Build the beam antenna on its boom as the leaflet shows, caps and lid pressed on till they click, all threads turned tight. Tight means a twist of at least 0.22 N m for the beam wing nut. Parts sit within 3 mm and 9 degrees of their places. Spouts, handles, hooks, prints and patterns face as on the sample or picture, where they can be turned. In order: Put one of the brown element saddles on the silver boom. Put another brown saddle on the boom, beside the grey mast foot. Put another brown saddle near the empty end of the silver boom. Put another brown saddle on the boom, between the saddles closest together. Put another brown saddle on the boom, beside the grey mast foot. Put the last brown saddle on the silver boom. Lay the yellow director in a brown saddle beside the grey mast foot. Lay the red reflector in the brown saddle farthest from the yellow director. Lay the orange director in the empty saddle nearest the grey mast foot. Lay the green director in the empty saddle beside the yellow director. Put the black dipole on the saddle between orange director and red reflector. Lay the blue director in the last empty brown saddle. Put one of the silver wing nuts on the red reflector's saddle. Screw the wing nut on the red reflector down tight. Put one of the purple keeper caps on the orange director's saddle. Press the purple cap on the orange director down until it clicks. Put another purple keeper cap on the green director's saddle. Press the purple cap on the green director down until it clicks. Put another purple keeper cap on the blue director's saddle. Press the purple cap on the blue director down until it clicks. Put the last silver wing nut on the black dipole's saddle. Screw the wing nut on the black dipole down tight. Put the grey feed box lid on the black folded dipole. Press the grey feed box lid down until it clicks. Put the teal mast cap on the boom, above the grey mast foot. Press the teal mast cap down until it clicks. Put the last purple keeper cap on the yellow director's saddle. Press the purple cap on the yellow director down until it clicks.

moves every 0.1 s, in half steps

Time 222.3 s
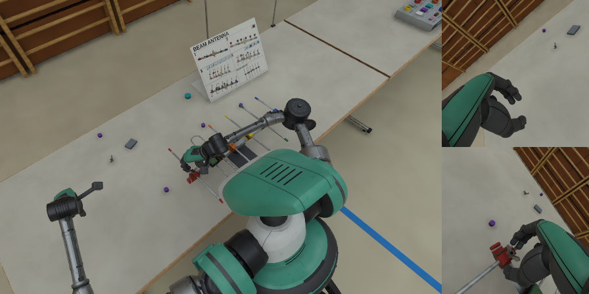C554 R466754407500600500405500532038t515520624i523573625m507573625r490541564l479539558e565711441 L377728355500600500567500426028t515475624i523432626m506431625r490460566l479461559e426708264

Rr500500502l500500502
Rr500500502
Rr500499501
Rr500499501
R496498498
R486494495
R479492492e478488496
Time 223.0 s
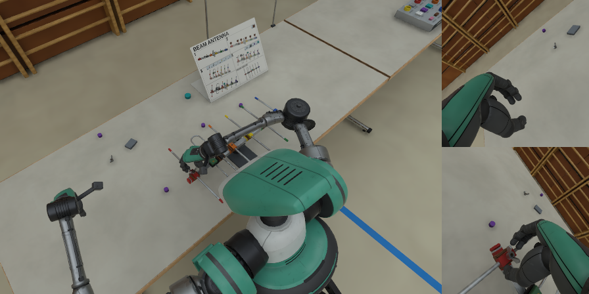C554 R465753407500600500405500532038t515520624i523573625m507573625r490540566l478539559e564711441 L377728355500600500567500426028t515475624i523432626m506431625r490460566l479461559e426708264

R477492490
R477494490
R475496490
R473498494
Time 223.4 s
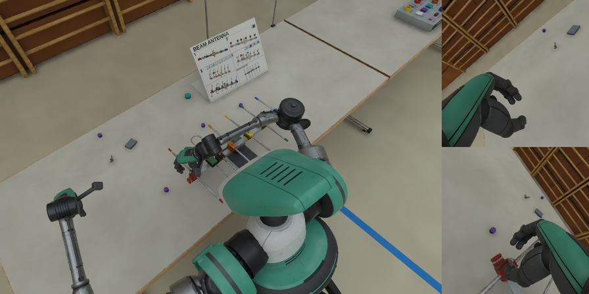C554 R460752405500600500405500532038t515520624i523573625m507573625r490540566l478539559e558709440 L377728355500600500567500426028t515475624i523432626m506431625r490460566l479461559e426708264

R474500502
R477500512
R480500522t500503500
R488500527t500505500
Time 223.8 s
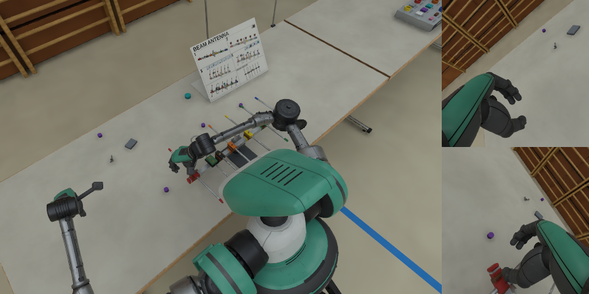C554 R455752407500600500405501532042t516516624i523573625m507573625r490540566l478539559e555709439 L377728355500600500567500426028t515475624i523432626m506431625r490460566l479461559e426708264

R496500530t499506500
R506500530t497506500
R518500527
R525502518t495502500
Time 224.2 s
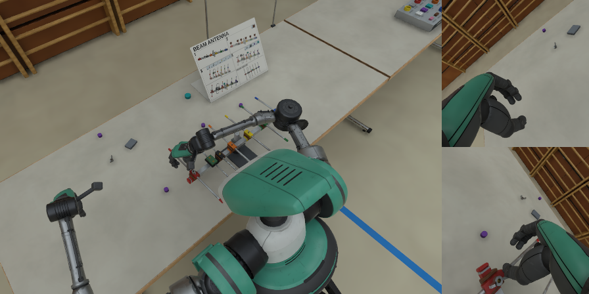C554 R456752412500600500405500532035t517524624i523573625m507573625r490540566l478539559e557710440 L377728355500600500567500426028t515475624i523432626m506431625r490460566l479461559e426708263

R531502510t495499500
R530500500t496497500e529496506
R527500490t497495500e522494504
R523500480t499494501e512496501
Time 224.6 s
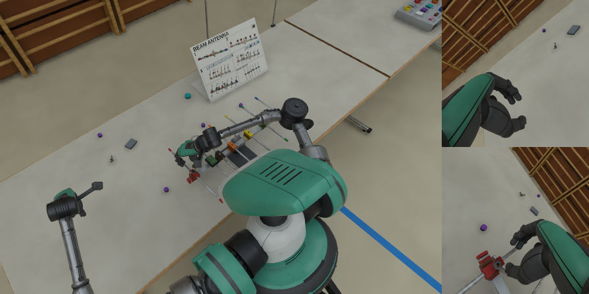C554 R461752413500600500405500532033t513525624i523573625m507573625r490540566l478539559e563710441 L377728355500600500567500426028t515475624i523432626m506431625r490460566l479461559e426708264

R516500475t500493501
R506500471t501493501
R496500470t502494500
R486500473t503495500
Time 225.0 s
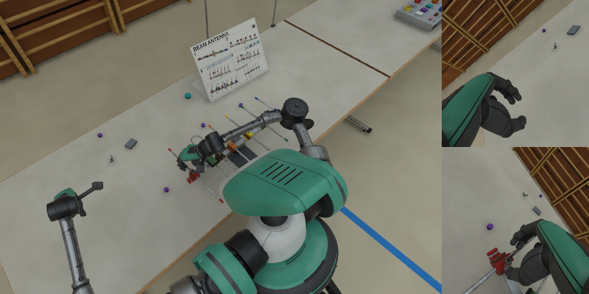C554 R463752407500600500405500532038t511520624i523573625m507573625r490540566l478539559e562710441 L377728355500600500567500426028t515475624i523432626m506431625r490460566l479461559e426708264

R478498480t505497500
R473498488
R470498496t507502500
R471498508t506505500
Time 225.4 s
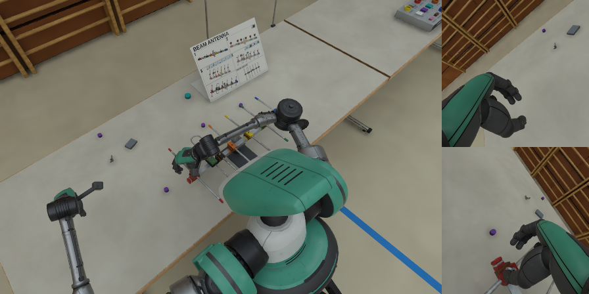C554 R458752405500600500405500532045t513513624i523573625m507573625r490540566l478539559e556710439 L377728355500600500567500426028t515475624i523432626m506431625r490460566l479461559e426708264

R475500518t505507500
R484500525t503509500
R492500529t501510500
R502498530t498509499
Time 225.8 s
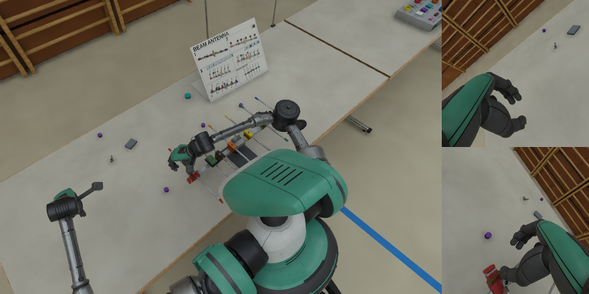C554 R454752409500600500405501532040t520518625i523573625m507573625r490540566l478539559e555710439 L377728355500600500567500426028t515475624i523432626m506431625r490460566l479461559e426708263

R512498527t496507499e523496506
R522500522t495504499e527494506
R527500514t494501500
R531500506t494498500
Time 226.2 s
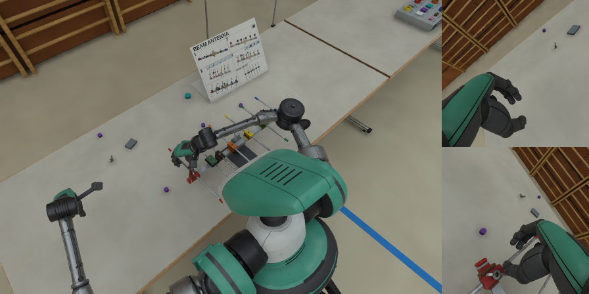C554 R458752413500600500405500532031t518527624i523573625m507573625r490540566l478539559e560710440 L377728355500600500567500426028t515475624i523432626m506431625r490460566l479461559e426708263

R530502494t494496500
R525502484t496493501
R518500477t497492501
R510500471t499491501
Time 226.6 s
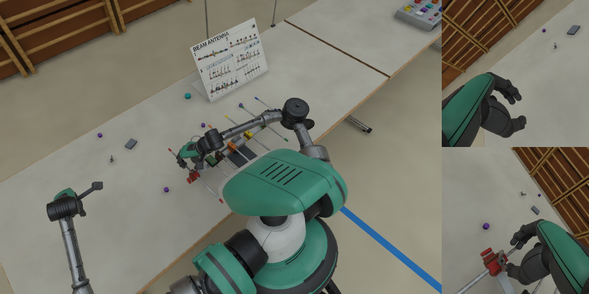C554 R463753411500600500405500532033t512525624i523573625m507573625r490540566l478539559e564710441 L377728355500600500567500426028t515475624i523432626m506431625r490460566l479461559e426708264

R500498470t501492501
R490498473t503493501
R482498477t504495501
R475500486t506498500
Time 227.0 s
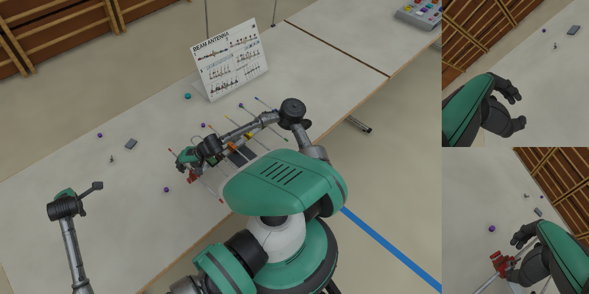C554 R461752406500600500405500532042t510516624i523573625m507573625r490540566l478539559e560710440 L377728355500600500567500426028t515475624i523432626m506431625r490460566l479461559e426708264

R471500494t507501500
R470500502t507504500
R473498512t506506500
R480498522t505508500
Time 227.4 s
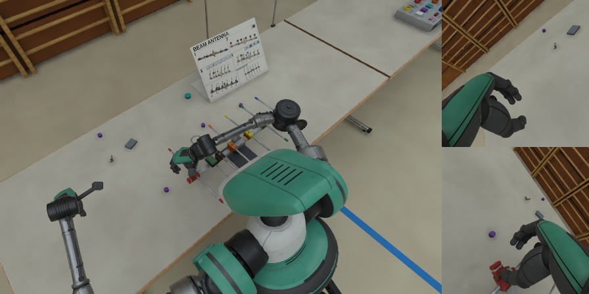C554 R456753406501600500405501531046t516512625i523573625m507573625r490540566l478539559e555710439 L377728355500600500567500426028t515475624i523432626m506431625r490460566l479461559e426708264

R488498529t502510499e506494502
R498500530t500511499
R506500530t497510499
R516500527t496507499
